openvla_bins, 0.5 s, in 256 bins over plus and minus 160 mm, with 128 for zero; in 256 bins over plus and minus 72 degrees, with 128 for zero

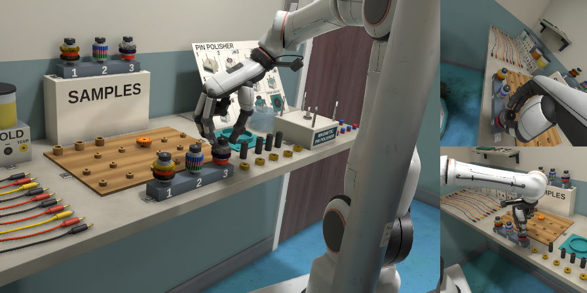R 7 -25 1076, -10 92 37, -97 -1 -26, 30, tips 21 41 176, 34 92 178, 9 92 178, -14 58 93, -31 55 85. Base. Camera 463, 10 -93 -36

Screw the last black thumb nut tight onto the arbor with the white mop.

127 129 128 134 61 102 56 128 128 128 128 128 128 128 128 128 128 128 128 128 128 128 128 128 128
